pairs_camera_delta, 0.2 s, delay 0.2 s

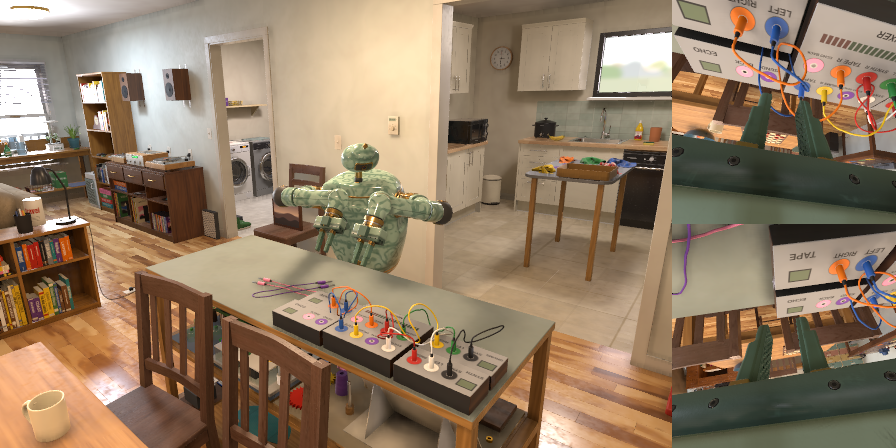R -51 90 1687, -29 89 -34, 86 9 -50, 27. L 78 124 1507, -34 92 -18, 76 15 -64, 27. Base. Camera 758, -3 -96 -28

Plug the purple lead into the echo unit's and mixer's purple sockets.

R: position x=+1 y=+1 z=-1 rotation rx=+0.1 ry=+0.0 rz=+0.1 | L: position x=+1 y=+2 z=-1 rotation rx=+0.1 ry=+0.0 rz=+0.1 | base forward=-2 left=-13 turn_left=+0.2
